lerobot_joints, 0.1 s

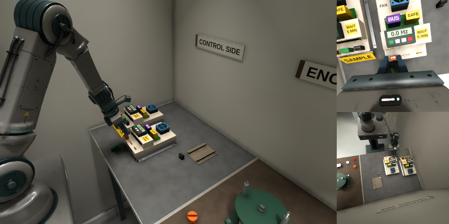R joints -23 30 19 126 -67 24 -78, 446 253 96, 34 -1 -94, -3 -100 0, 24. Torso joints 590. Camera 246 -512 670, 42 74 -53, 86 -50 -2
{"j1.pos": -22.7, "j2.pos": 29.7, "j3.pos": 19.5, "j4.pos": 125.6, "j5.pos": -66.6, "j6.pos": 24.1, "j7.pos": -78.2, "grip.pos": 22, "t1.pos": 590.0}

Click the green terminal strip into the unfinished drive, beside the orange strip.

{"j1.pos": -18.5, "j2.pos": 30.8, "j3.pos": 24.3, "j4.pos": 122.7, "j5.pos": -54.1, "j6.pos": 29.0, "j7.pos": -82.8, "grip.pos": 46, "t1.pos": 590.0}
